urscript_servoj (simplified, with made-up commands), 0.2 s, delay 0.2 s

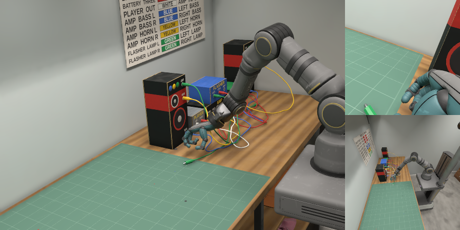R joints 12 46 -12 101 96 45 -89, 551 -46 36, 4 53 -85, 100 -1 4, 11, tips 14 23 90, 14 56 91, 5 37 62. Torso joints 546. Base. Camera -138 1062 664, 53 -77 -35, -84 -54 -7
servoj([0.2092, 0.8075, -0.2125, 1.7685, 1.6734, 0.7814, -1.5495])
rq_move(222)
set_thumb([0.014, 0.023, 0.090])
set_index([0.014, 0.056, 0.091])
set_middle([0.005, 0.037, 0.062])
set_torso([0.546])
set_base([0.000, 0.000, 0.0000])

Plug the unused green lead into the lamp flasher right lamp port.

servoj([0.1999, 0.7826, -0.1891, 1.8424, 1.7998, 0.7224, -1.6113])
set_index([0.015, 0.055, 0.091])
